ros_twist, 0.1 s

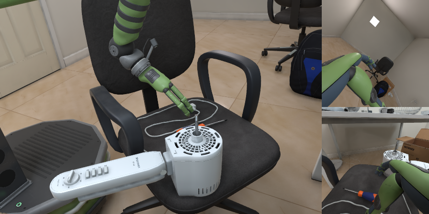R 208 -630 561, 41 -28 -87, -57 -82 -1, 118, tips 15 -28 141, 23 110 144, 6 110 144. L 533 -87 1014, 38 -88 -27, -92 -36 -12, 118, tips 15 27 141, 23 -110 144, 6 -110 144. Camera -432 -980 987, 72 47 -52, 50 -86 -10

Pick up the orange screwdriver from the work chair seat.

right_twist: {linear: {x: 0.000, y: 0.000, z: 0.000}, angular: {x: 0.00, y: 0.00, z: 0.00}}
right_gripper: {position: 0.118}
right_thumb: {thumb_x: 0.000, thumb_y: 0.000, thumb_z: 0.000}
right_index: {index_x: 0.000, index_y: 0.000, index_z: 0.000}
right_middle: {middle_x: 0.000, middle_y: 0.000, middle_z: 0.000}
left_twist: {linear: {x: 0.000, y: 0.000, z: 0.000}, angular: {x: 0.00, y: 0.00, z: 0.00}}
left_gripper: {position: 0.118}
left_thumb: {thumb_x: 0.000, thumb_y: 0.000, thumb_z: 0.000}
left_index: {index_x: 0.000, index_y: 0.000, index_z: 0.000}
left_middle: {middle_x: 0.000, middle_y: 0.000, middle_z: 0.000}
